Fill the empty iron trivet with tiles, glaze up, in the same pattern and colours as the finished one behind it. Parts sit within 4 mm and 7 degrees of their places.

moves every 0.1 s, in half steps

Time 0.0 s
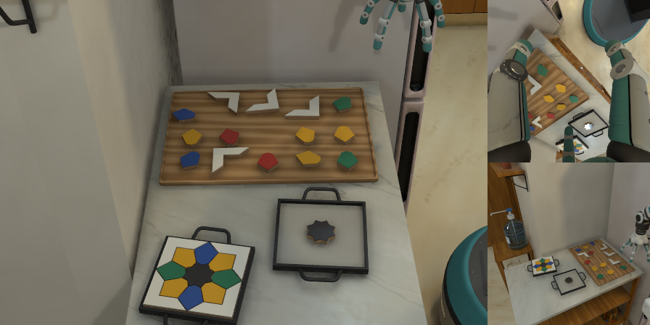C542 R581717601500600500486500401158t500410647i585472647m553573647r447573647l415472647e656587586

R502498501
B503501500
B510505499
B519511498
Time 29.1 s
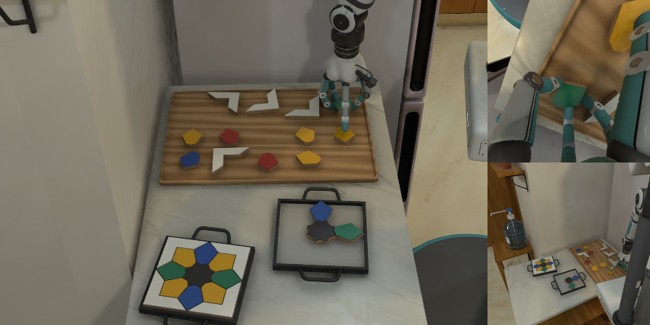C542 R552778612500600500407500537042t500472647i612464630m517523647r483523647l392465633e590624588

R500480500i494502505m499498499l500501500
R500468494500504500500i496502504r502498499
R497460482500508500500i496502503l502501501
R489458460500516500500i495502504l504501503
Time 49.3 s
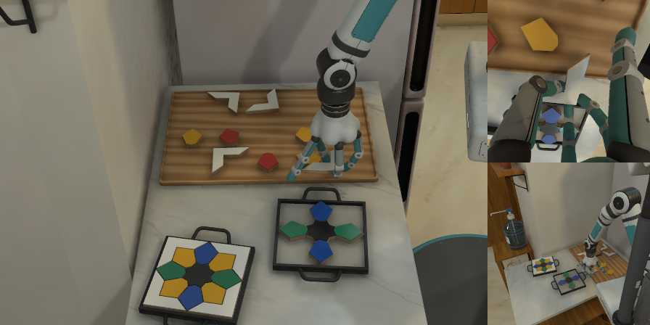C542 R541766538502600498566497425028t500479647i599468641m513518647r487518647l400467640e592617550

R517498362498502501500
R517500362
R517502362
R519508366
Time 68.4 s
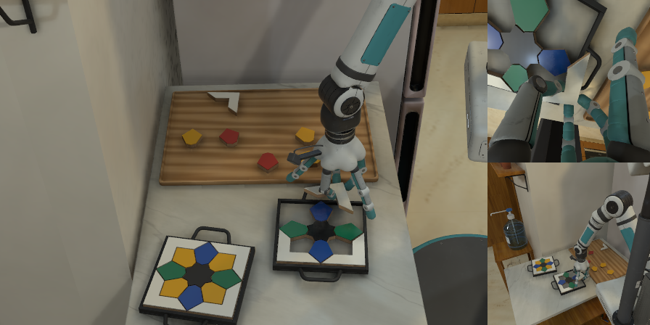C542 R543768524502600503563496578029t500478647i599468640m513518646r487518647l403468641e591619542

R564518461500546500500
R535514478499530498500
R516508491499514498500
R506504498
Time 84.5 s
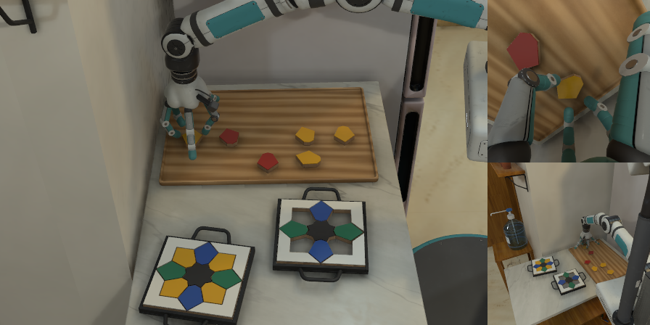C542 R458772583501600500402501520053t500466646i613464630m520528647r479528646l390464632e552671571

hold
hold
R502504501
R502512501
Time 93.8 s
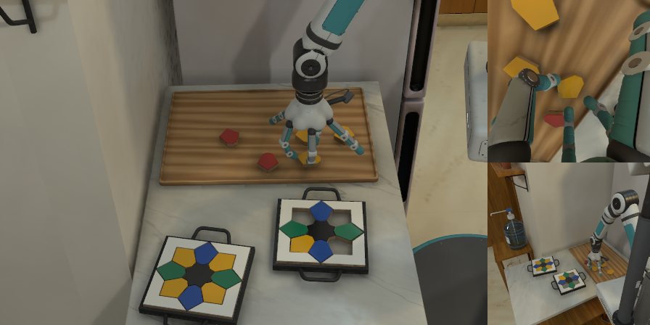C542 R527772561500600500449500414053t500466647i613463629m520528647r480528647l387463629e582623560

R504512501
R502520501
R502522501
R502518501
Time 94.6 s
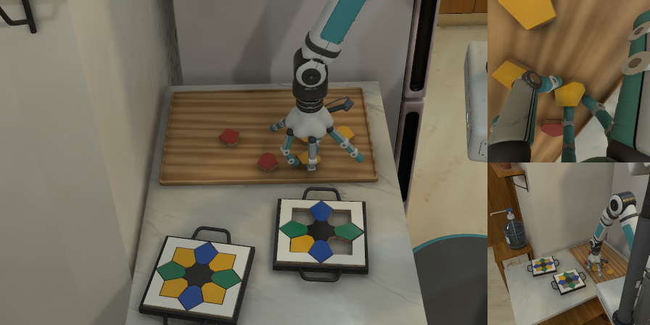C542 R527777561500600500449500414044t500470647i613463629m518525647r482524647l387463629e578626560

Rr502498499
Rt500504498i499501501m498497498r503497498l502500501
Rt500505497i495502505m497496497r503496497l505502505
R501490502t500507497i494502505m496495498r504494498l506502505
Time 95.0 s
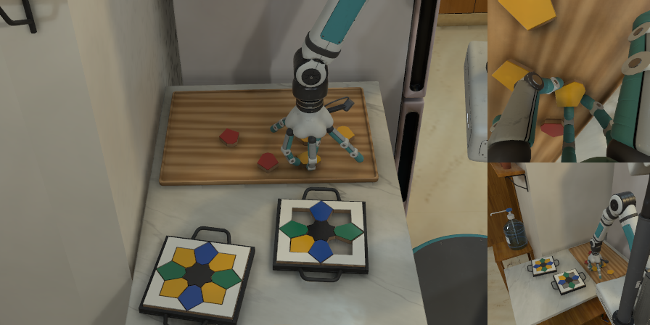C542 R527777561500600500449500414040t500472647i611464630m517522646r484523646l389464631e578626560

R502480501i494502505m497496499l506502505
R501468496500502500500t500506498i494502505r503495499l506502505
R501460487500506500500i494502505l506502505
R497456466500514500500i494502505m496496498l506502504
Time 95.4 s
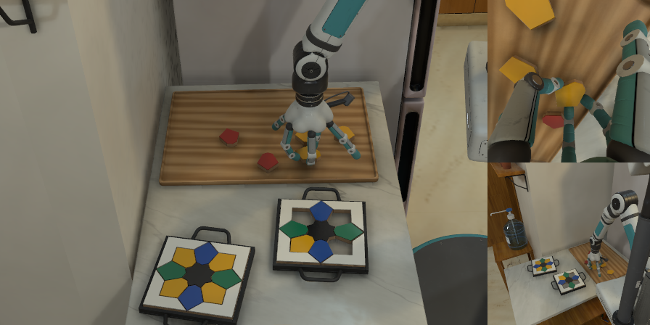C542 R527772560500600500447500415040t500473647i604466636m517522647r484523647l396466637e582623560

R496460443500520500500i497501502l504501503
R492472419500526500500i501500499
R490486405500528500500m497496498l502501501
R490496399498528501500l501500500
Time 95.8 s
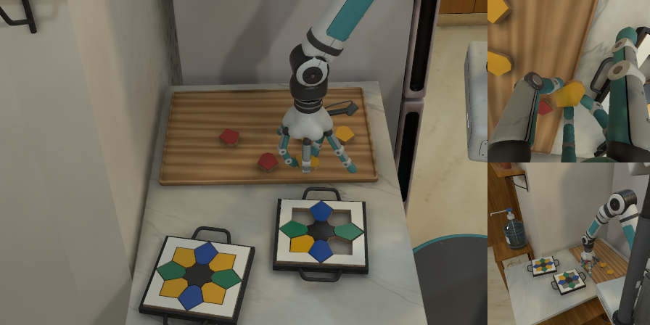C542 R525766544500600501433501426039t500473647i599468640m516522647r484523647l400467640e585621552

R490500397498530501500
R490506399498530501500l502501501
R492512405498528501500l504501502
R493518423498524499500
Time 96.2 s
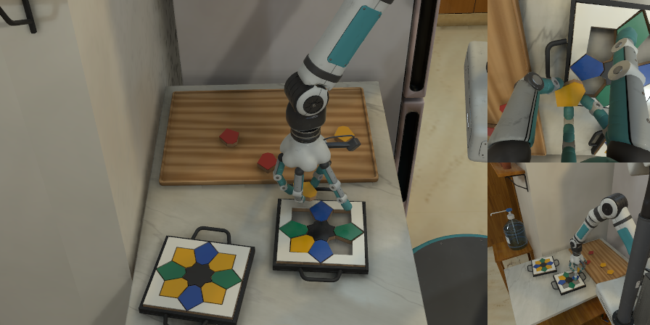C542 R523768522500600501419500442039t500473647i599468640m516522647r484523647l402468641e583625542

R495518443498520501500
R497514468498514501500
R501508487
R501502498
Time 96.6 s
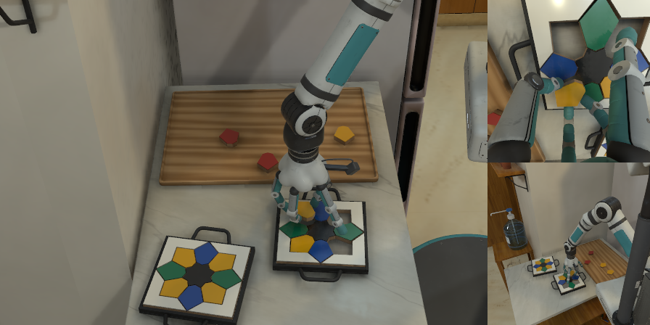C542 R522771514500600500413500451039t500473647i599468640m516522647r484523647l405469642e581628537

hold
hold
hold
R502500501501502502500
hold
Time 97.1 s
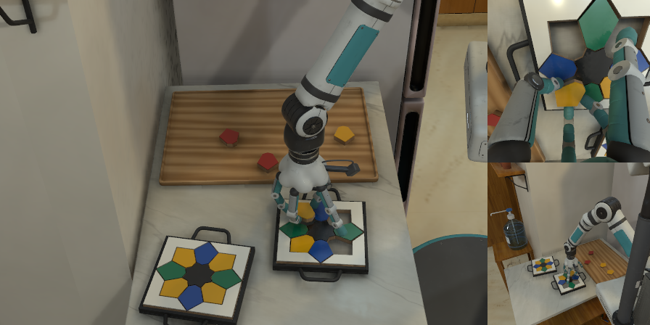C542 R522772514500600500413500451039t500473647i599468640m516522647r484523647l405469642e581628537

R502502501499502502500
R502502501499500502500
R503502503r503494497
R501502502
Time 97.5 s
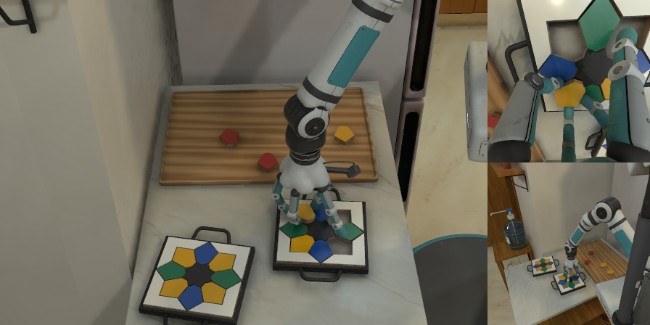C542 R522772514499600500413499451039t500473647i599468640m516522647r483522647l405469642e580629537

hold
hold
R502498501
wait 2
Rt500503499i502499499m498498499r502497499
Rt500501500i501500500m500499500r500499500
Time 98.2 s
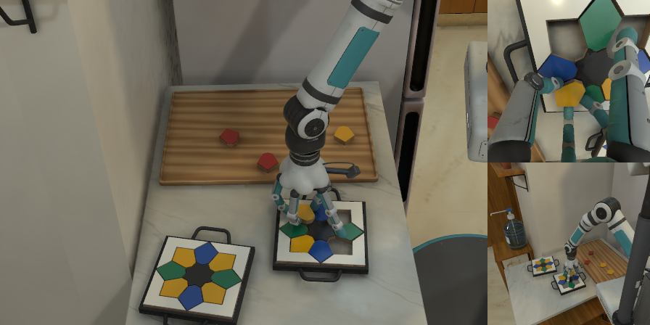C542 R522773514499600500413499451040t500472647i600468640m516522647r483522647l405469642e580629537

Rt500499500m500501500r500501500
Rm501501500r499501500
Rt500499500m501501500
Rt500499500m501501500r499501500
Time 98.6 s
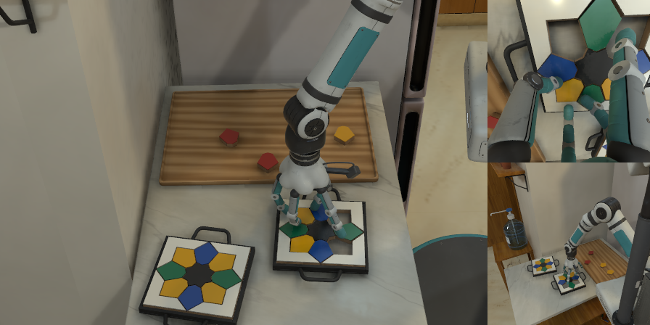C542 R522773514499600500413498451042t500471647i599468641m517523647r482523647l405469642e580629537

Rt500495500i505498496m503504500r497504500l494498497
Ri506498496l490497493
Ri511496492l488496492
Ri508497494l489497491
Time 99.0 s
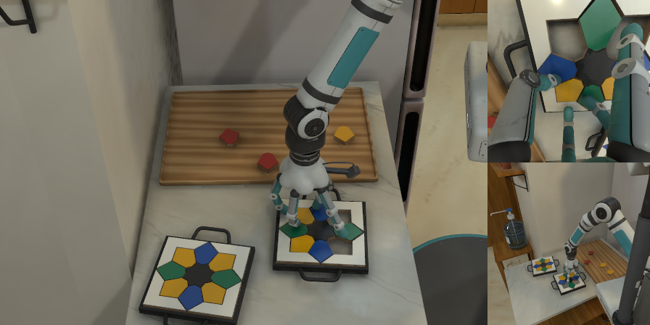C542 R522773514499600500413498451051t500466647i605466636m520527647r480527647l394465635e580629537

Rl492498493
Ri504498496l495499496
R502496501i505498495l497499497
R502492501
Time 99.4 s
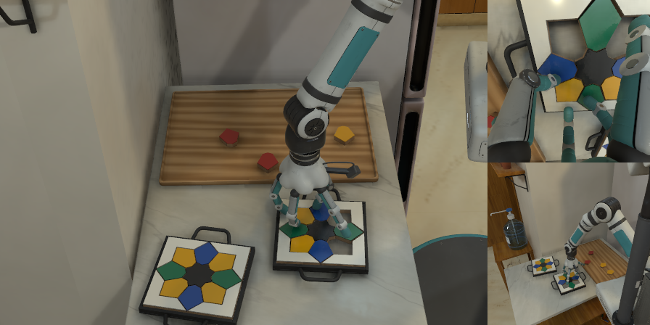C542 R522773514499600500413499451052t500466647i610464632m520527647r480527647l387464629e580629537

R502484506500502500500
R502478514500504500500
R505476534500508500500t500499500i501500499m500501500l498499498
R507478560500512500500l498499498
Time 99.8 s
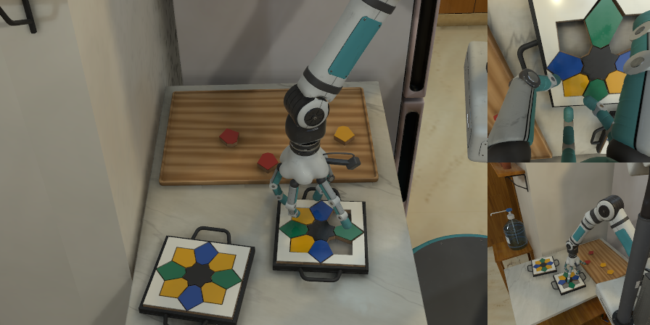C542 R522768518499600500411499455052t500466647i612463629m520527647r480527647l392465633e582626539

R508482589500516500500
R509488607500520500500
R510494618499520498500l496499496
R511496621501520498500
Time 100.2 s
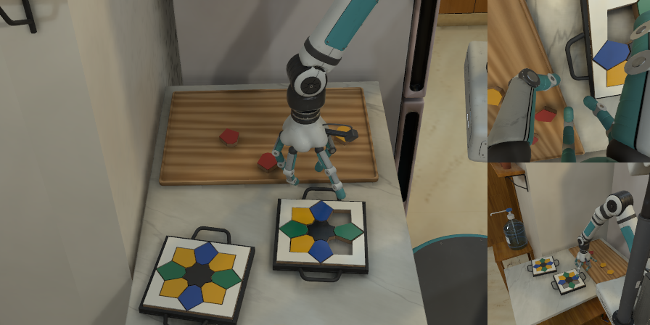C542 R524767541499600499405499468053t500465647i613463629m520528647r480527647l392465633e584622550

R512498623502520499500
R512500623502520499500l494498494
R511506621502520499500
R510510618502520499500
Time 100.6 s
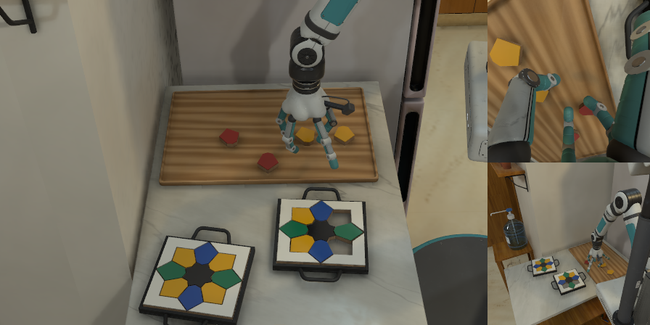C542 R526768567500600500402500482053t500465647i613463629m520528647r480527647l390464632e585621562

R510516603500520500500l496499496
R508518581500516500500
R504516553502512499500l496499496
R503512526
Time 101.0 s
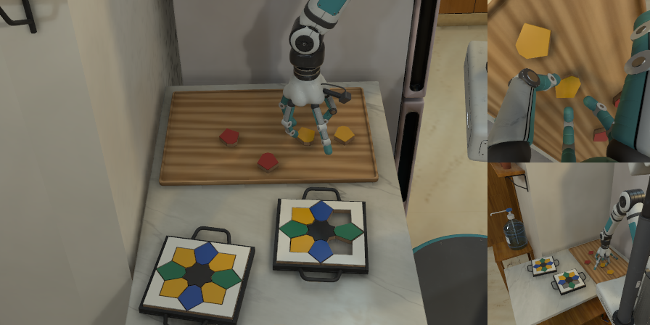C542 R527771582500600499400500493053t500465647i613463629m520528647r480527647l390464632e583624570

R503506510
hold
hold
hold
R502504501
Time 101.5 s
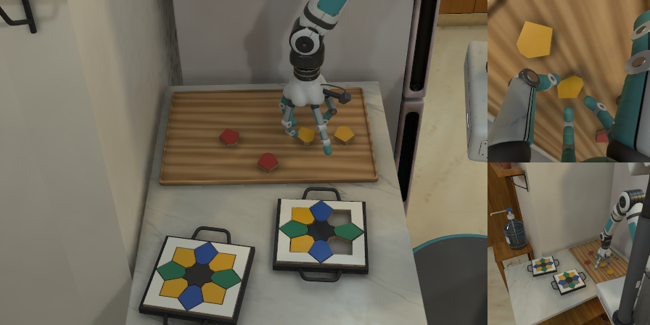C542 R527772583500600500400500493053t500465647i613463629m520528647r480527647l389464631e582624571

R502512501
R502520501
R500524500
R500518500
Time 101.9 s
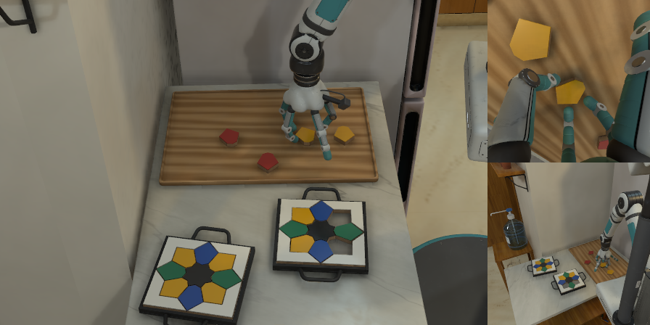C542 R527777583500600500400500493053t500465647i613463629m520528647r480527647l389464631e579627572

R502510501t500503500m499498500r502498500l498499498
Rt500506500m497495500r504495500
Rt500506500
Rt500506499m496495499r504495499
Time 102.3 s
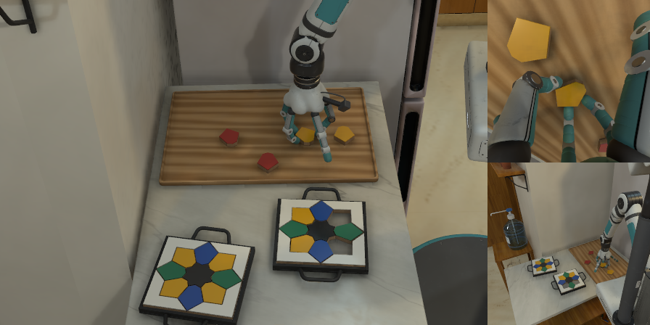C542 R527777583500600500400500493043t500471647i613463629m518524647r483523647l389464631e579628572

Rt500502499m499498499r501498499
Rt500505498i498501502m497497498r503496498l500500499
Rt500506498i495501504m497496498l503501502
R502490499i494502505l505501504
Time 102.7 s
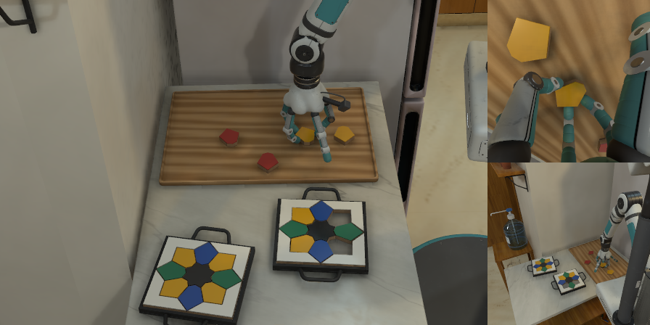C542 R527777583500600500400500493040t500473647i610464631m517523646r483522647l393465634e579628572

R502480499t500505498i494502505r503496498l504501503
R502468493500504500500i494502505
R506460484500512500500i494502504l500501500
R511456459500524500500i494502504l498500499
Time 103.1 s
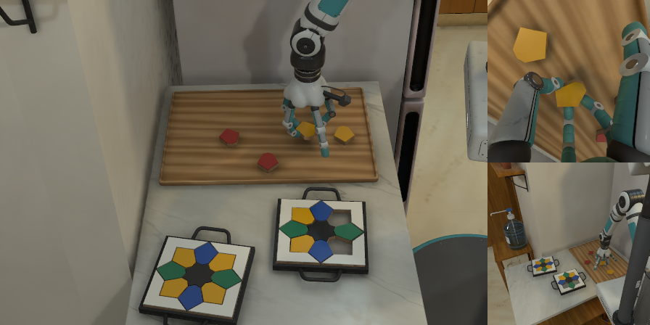C542 R527771580500600500400500500040t500473646i603467637m517523646r484522647l399467639e583624570

R518460431500536500500i494502504
R522472402500546500500
R526486385500550500500
R528494378498552501500i496501502l499499499
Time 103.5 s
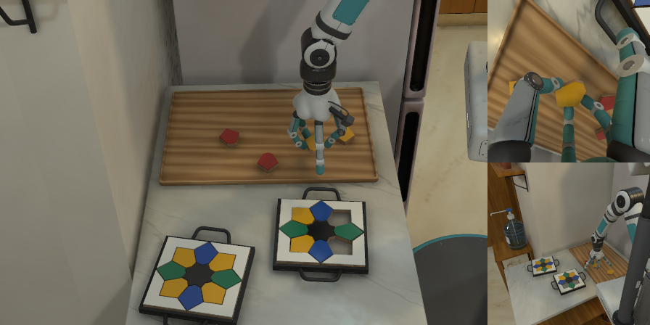C542 R532766558500600501405500533040t500473646i598468640m517523646r484522646l397467638e589619560

R528498376498552501500
R529500373498552501500
R529504373498552501500
R528508378498554501500
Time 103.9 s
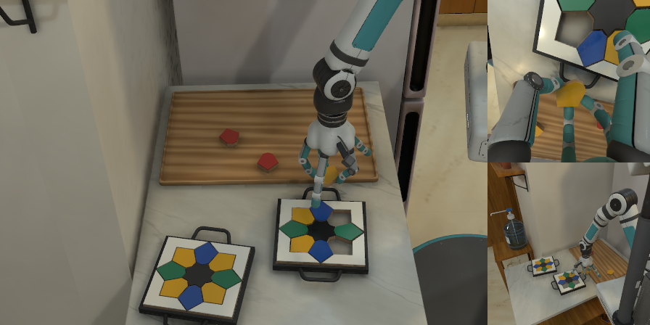C542 R538766532500600501425499566040t500473646i595469641m517523646r484522646l399467639e591618548

R526514385498552499500
R523518404498546499500
R515518429498536501500
R510514460498522501500
